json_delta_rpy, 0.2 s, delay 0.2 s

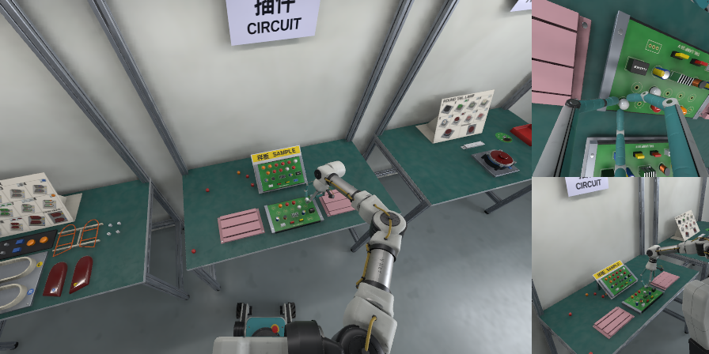R 703 -246 793, 2 27 -96, 0 96 27, 21, tips 0 -10 198, 18 10 199, -16 10 199. Base. Camera 77 -8 1881, 58 1 -81, 0 -100 0

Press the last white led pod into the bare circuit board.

{"arm": {"position": {"x": 0.3, "y": 0.2, "z": 2.8}, "grip": 0.17, "thumb": {"thumb_x": 0.0, "thumb_y": -10.8, "thumb_z": 0.6}, "index": {"index_x": 1.7, "index_y": 2.0, "index_z": -0.1}, "middle": {"middle_x": -1.8, "middle_y": 0.3, "middle_z": 0.1}}}
